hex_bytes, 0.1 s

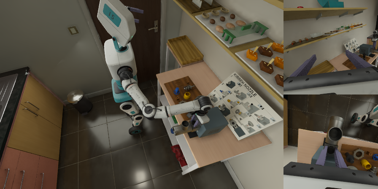R 273 903 366, 0 100 -1, -30 1 95, 28. L -70 552 1182, 95 17 -26, -28 6 -96, 128. Base. Camera 1075, -8 82 57, 100 10 0

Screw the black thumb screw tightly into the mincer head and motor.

8008008008028015A8A91800800800800800800000800800800
